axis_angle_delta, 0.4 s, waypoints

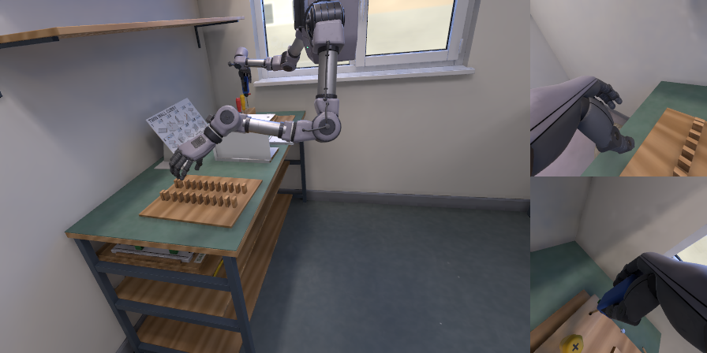R 437 -733 1054, 2 1 -100, 4 -100 -1, 36, tips 15 19 124, 23 70 125, 5 70 125, -13 68 122, -32 64 110. L 540 433 1015, 42 -13 -90, -71 -66 -24, 65, tips 15 -6 124, 24 -87 125, 5 -87 125, -14 -86 122, -36 -87 109. Base. Camera 216 1293 1417, 7 -88 -47, -99 -2 -11

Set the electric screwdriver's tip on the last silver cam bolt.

right position: 0.0 -0.1 2.3; rotation: -0.29 0.03 -0.96 0.8; gripper: 2.1; thumb: 0.3 3.9 -1.5; index: -0.2 -2.3 -0.7; middle: 0.0 -1.3 -0.4; ring: 0.0 -0.6 -0.1; little: 0.0 0.0 0.0
left position: 0.0 0.0 0.1; rotation: -0.15 0.74 0.65 0.3; gripper: 6.5; thumb: 0.0 0.0 0.0; index: 0.0 0.0 0.0; middle: 0.0 0.0 0.0; ring: 0.0 0.0 0.0; little: -0.1 0.0 -0.1
base: 0.0 0.0 0.0
